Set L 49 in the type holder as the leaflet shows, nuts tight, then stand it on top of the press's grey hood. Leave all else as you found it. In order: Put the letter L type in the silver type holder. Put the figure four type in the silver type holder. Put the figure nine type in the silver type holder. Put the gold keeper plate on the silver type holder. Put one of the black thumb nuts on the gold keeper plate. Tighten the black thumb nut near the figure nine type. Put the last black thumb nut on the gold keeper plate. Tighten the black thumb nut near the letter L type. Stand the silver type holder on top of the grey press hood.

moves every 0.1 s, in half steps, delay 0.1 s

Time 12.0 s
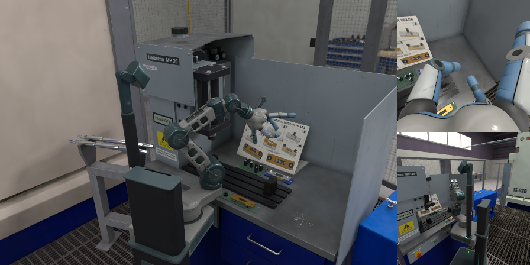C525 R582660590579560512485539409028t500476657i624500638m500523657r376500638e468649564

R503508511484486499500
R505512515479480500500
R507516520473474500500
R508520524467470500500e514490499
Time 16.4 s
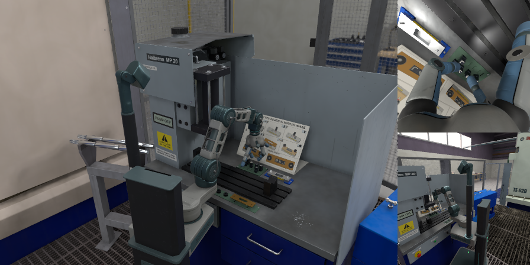C525 R574737664503600504428500570028t500476657i624500638m500523657r376500638e526650613

R503530506
R500518500
R499510499
R500504500
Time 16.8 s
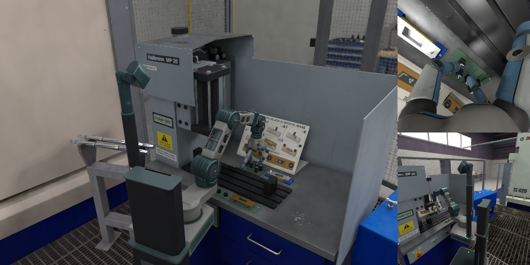C525 R574743665500600500428500570028t500476657i624500638m500523657r376500638e528652615

hold
hold
R500494503500514500500
R500488506500532500500
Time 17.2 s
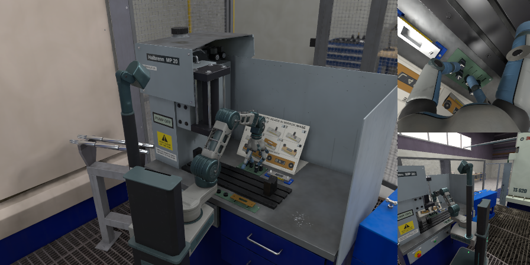C525 R574743665500600500429500571028t500476657i624500638m500523657r376500638e528652615

R496488513500552500500
R495490520500568500500
R494494527499582501500
R494496527499592501500
